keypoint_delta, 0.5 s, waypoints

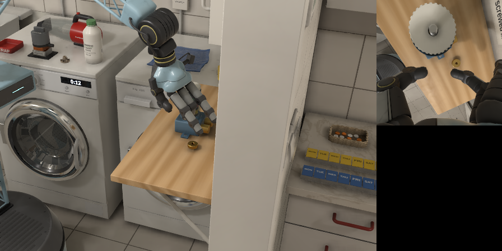R -15 742 1240, 19 98 8, 68 -7 -73, 50, tips 0 -38 159, 30 125 157, 0 36 162, -30 125 157. Base. Camera 1799, 1 53 85, 100 -2 0

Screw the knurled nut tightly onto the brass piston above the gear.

R557551446460498500496506532t500500500i500500500m500501500r500500500 B500500500
